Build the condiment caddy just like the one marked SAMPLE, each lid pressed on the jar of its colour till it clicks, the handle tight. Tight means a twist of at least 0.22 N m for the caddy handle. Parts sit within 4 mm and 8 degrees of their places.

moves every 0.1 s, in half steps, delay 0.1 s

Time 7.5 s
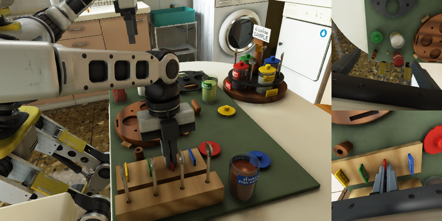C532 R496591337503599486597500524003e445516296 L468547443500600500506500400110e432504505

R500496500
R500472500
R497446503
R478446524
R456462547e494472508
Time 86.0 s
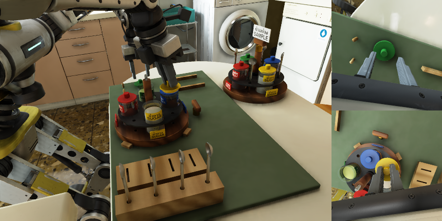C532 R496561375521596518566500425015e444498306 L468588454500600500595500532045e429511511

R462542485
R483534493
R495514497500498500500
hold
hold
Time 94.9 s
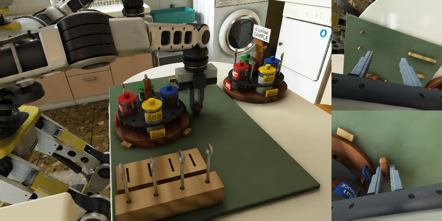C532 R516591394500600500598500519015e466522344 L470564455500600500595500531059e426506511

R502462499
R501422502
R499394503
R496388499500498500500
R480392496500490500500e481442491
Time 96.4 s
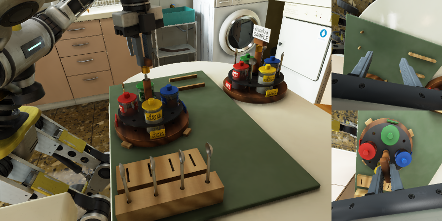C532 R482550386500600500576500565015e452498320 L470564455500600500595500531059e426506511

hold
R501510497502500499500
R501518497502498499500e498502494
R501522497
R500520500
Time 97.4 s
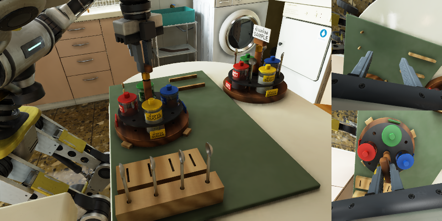C532 R482554385500600501578500563015e452499319 L470564455500600500595500531059e426506511

R499508498500608500500e487476506
R499508498500610500500e486472509
R500508500500610500500e487474511
R500508500500610500500e485476511
R500508500500610500500e485476513
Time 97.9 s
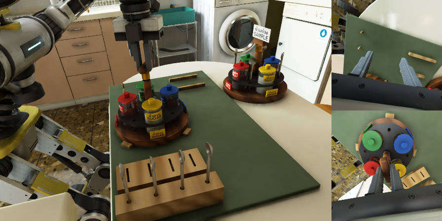C532 R482554385501600500595500469015e449493321 L470564455500600501595500531059e426506511

R500508500500610500500e484474516
R500508500500610500500e483474518
R500508500500610500500e483474518
R500508500500610500500e481474521
R500508500500610500500e483476520
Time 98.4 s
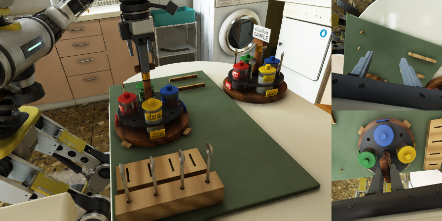C532 R482554385500600500524500403015e444486325 L470564455500600500595500531059e426506511

R500508500500610500500e492488513
R500508500500610500500e500496506
R501508502500610500500e502500506
R503508501500610500500e501500504
R503508501500610500500e504504501
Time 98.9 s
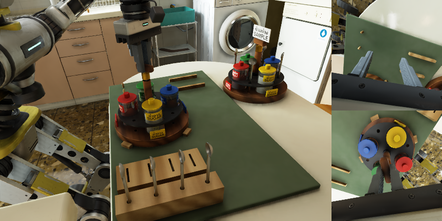C532 R482554386500600499430500429015e442482328 L470564455500600501595500531059e426506511

R502508499500610500500e497496505
R502508499500610500500
R502508499500602500500
R502508499500566500500
hold
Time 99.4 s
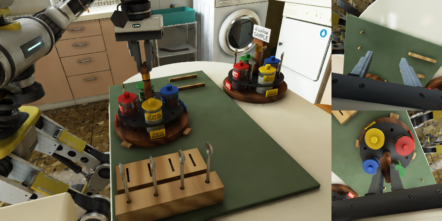C532 R482554386500600499401500516015e439479331 L470564455500600500595500531059e426506511

hold
hold
R502510499500500500517
hold
hold
hold
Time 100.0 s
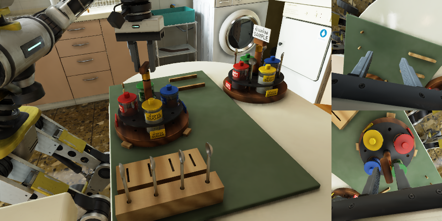C532 R482555386499600499402500520032e439479332 L470564455500600500595500531059e426506511

R498498501502476499538
R500498500500432500500
R500498500500402500500
R500498500500392500500
R500500500500390500500
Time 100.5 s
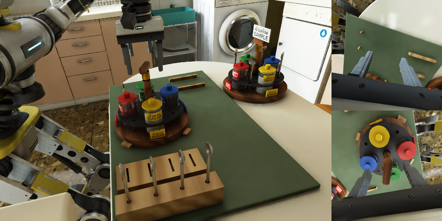C532 R482555386500600500403500478070e442482329 L471564455500600500595500531059e426506511

R500500500500390500500
R502498499500392500500e515524483
R500498500500392500500
R500500500500390500500
R500500500500390500500
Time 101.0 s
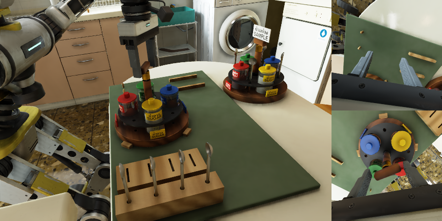C532 R482554386500600500468500405070e447490324 L470564455500600500595500531059e426506511

R499500498500390500500e513522488
R499500498500390500500
R500500500500390500500
R500500500500390500500
R500498500500416500500
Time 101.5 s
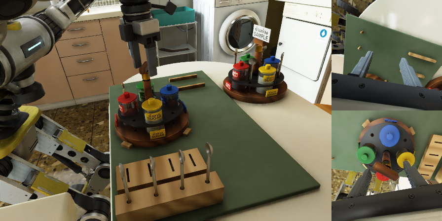C532 R482554385500600500565500424070e451497320 L470564455500600500595500531059e426506511

R500500500500460500500
R500500500
hold
hold
R500500500500500500460
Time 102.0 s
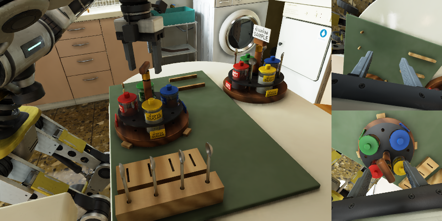C532 R482554385500600500589500454070e453499319 L470564455500600500595500531059e426506511

R500500500500500500460
R500500500500500500460
R500500500500500500470
hold
hold
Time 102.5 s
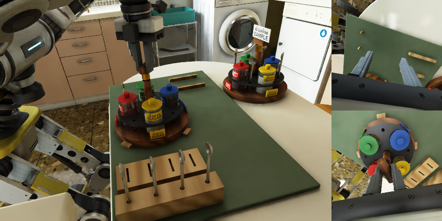C532 R482554386500600500589500455015e453499319 L470564455500600500595500531059e426506511

R499502498500526500500e494490502
R499502498500572500500
R499502498500606500500
R499502498500616500500e484472509
R499502498500616500500
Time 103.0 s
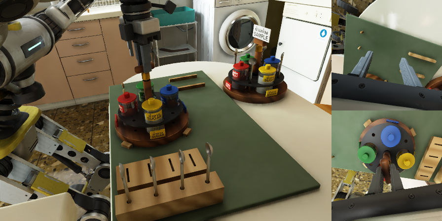C532 R482554386500600500551500414015e451496320 L470564455500600500595500531059e426506511

R499502498500618500500
R499502498501618502500e481470514
R500502500501616502500
R500502500500616500500
R500502500500616500500
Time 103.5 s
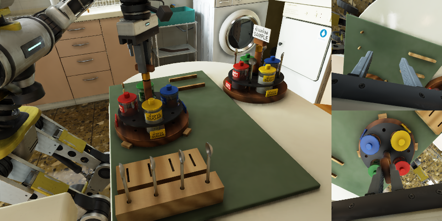C532 R482554385500600500447500415015e446488324 L470564455500600500595500531059e426506511

R500502500500616500500
R500502500500616500500e474468525
R500502500500616500500
R500502500500616500500
R500502500502590499500
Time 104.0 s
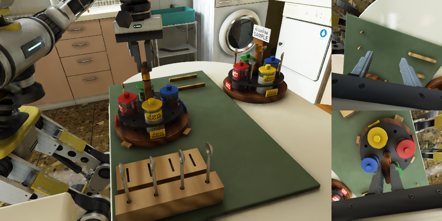C532 R482554385500600499400500507015e440480330 L470564455500600500595500531059e426506511

R501502502502544499500
R503502501500512500500
hold
hold
R502502499502498499517
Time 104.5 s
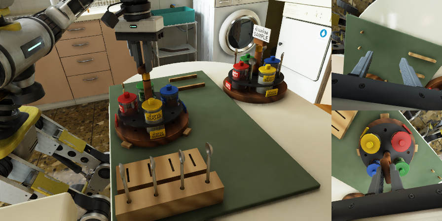C532 R482554385500600499407500538015e438478333 L470564455500600500595500531059e426506511

hold
hold
hold
R501500502500474500538
R501500502500430500500
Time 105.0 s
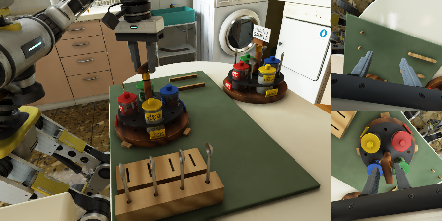C532 R482554385500600500406500535047e438478332 L470564455500600500595500531059e426506511

R500500500500400500500
R500500500500390500500
R498500501500388500500
R500500500499386498500e519524481
R499500498499386498500
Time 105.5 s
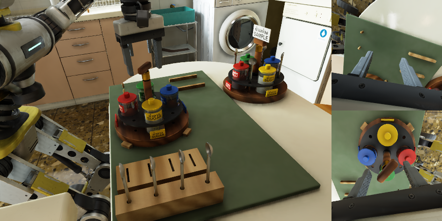C532 R482554386500600500417500444070e443485326 L470564455500600500595500531059e426506511

R500500500500388500500
R500500500500388500500
R500500500500388500500
R498500501500388500500e514522491
R500502500500388500500
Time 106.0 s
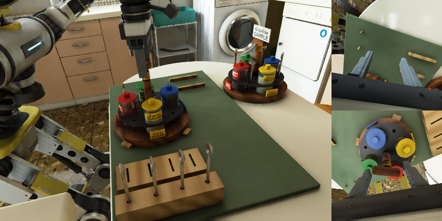C532 R482554385500600500508500400070e449492321 L470564455500600500595500531059e426506511

R500500500500388500500
R500500500500388500500
R501500502500388500500
R500500500500388500500e510520497
R500500500500388500500
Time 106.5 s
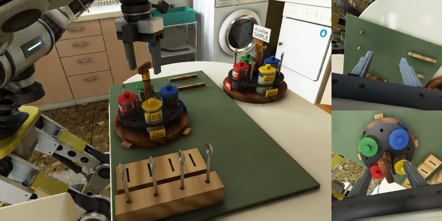C532 R482554386500600500590500457070e453499320 L470564455500600500595500531059e426506511

R500500500500388500500
R500502500500388500500
R500502500500388500500e510518497
R500500500500388500500
R500500500500388500500
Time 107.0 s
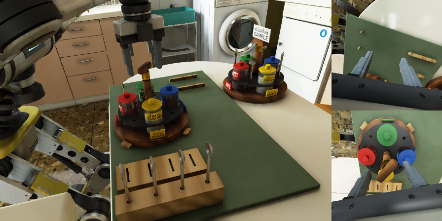C532 R482554385500600500582500557070e455505319 L471564455500600500595500531059e426506511

R500500500500388500500
R500500500500388500500e506516500
R500500500500386500500
R500500500500386500500
R500500500500388500500e507516502
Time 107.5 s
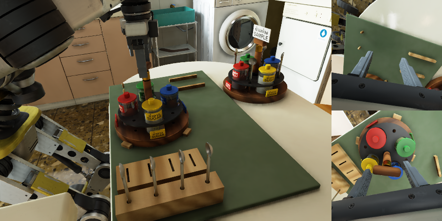C532 R482554385500600500490500600070e458510318 L470564455500600500595500531059e426506511

R500500500500388500500
R500500500500412500500
R500502500500458500500
hold
hold
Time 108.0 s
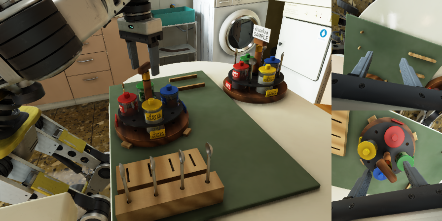C532 R482554385500600500428500569070e459514319 L471564455500600500595500531059e426506511

hold
R500500500500500500460
R500500500500500500460
R500500500500500500460
R500500500500500500469
hold
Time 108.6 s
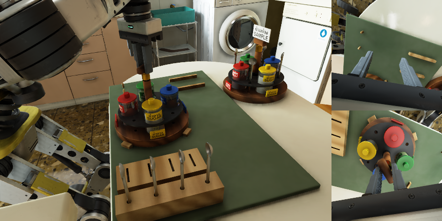C532 R482554386500600500428500569021e459514319 L470564455500600500595500531059e426506511

hold
R500500500500526500500
R500500500500570500500e494484500
R500500500500602500500
R500500500500612500500
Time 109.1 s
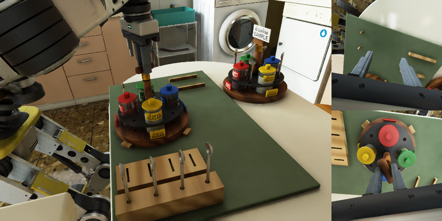C532 R482554386500600500455500589021e459513319 L470564455500600500595500531059e426506511

R500500500500612500500
R500500500500612500500e492478500
R500500500500612500500
R500500500500614500500
R500500500500614500500e490476503
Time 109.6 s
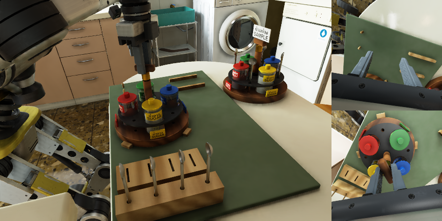C532 R482555386500600500555500583021e457508318 L470564455500600500595500531059e426506511

R500500500500612500500
R500500500500612500500
R500500500500612500500
R500500500500614500500e489476504
R500500500500614500500
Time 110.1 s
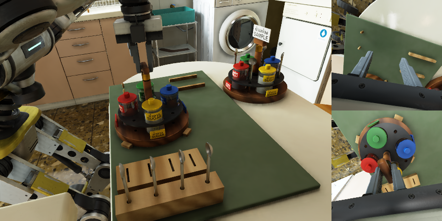C532 R482555386500600500600500493021e454503319 L470564455500600500595500531059e426506511

R500500500500612500500
R500500500500612500500e487476504
R500500500500614500500
R500500500500614500500
R500500500500612500500e482472510
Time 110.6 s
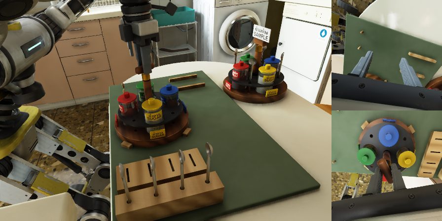C532 R482555386500600500543500410021e451496321 L470564455500600500595500531059e426506511

R500500500500612500500
R500500500500612500500
R500500500502612499500
R500500500502614499500e480468515
R500500500500614500500
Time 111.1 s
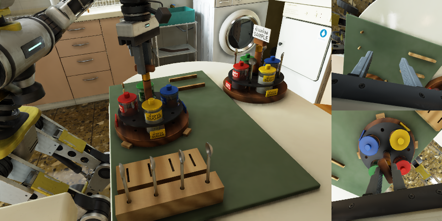C532 R482555386500600500443500418021e447489323 L471564455500600500595500531059e426506511

R500500500500612500500
R500500500500612500500
R500500500500612500500
R500500500500612500500
R500500500500588500500
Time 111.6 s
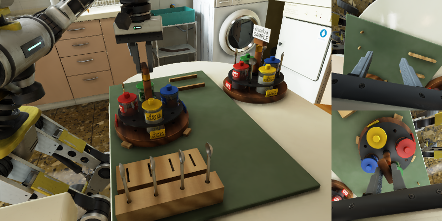C532 R482555386500600500400500509021e441481329 L470564455500600501595500531059e426506511

R502500499500544500500
hold
hold
R502500499500500500511
hold
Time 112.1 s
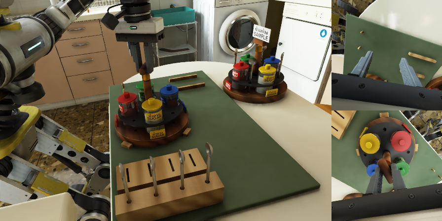C532 R482555386500600500408500538021e438478332 L470564455500600500595500531059e426506511

R500500500
hold
R498500501500490500538
R500500500500452500500
R500500500498412501500e515518483
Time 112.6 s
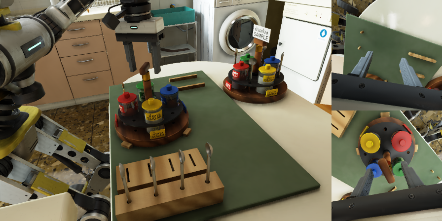C532 R482555386500600500405500532070e439479332 L470564455500600500595500531059e426506511

R500500500500392500500
R500500500500388500500
R500500500500388500500
R500500500499388498500
R500500500500388500500
